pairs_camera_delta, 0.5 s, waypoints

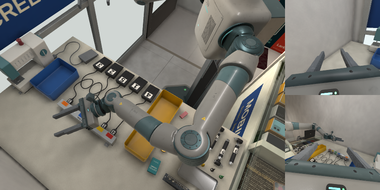R -235 -441 875, 8 93 -35, -99 10 3, 128. L -348 124 744, -93 37 6, -30 -83 47, 70. Camera 966, 6 -48 -87

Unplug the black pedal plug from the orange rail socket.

R: position x=+0 y=+0 z=+0 rotation rx=+0.0 ry=-0.1 rz=+0.1 | L: position x=-12 y=-73 z=+61 rotation rx=+13.3 ry=+6.6 rz=-20.0 grip=-7
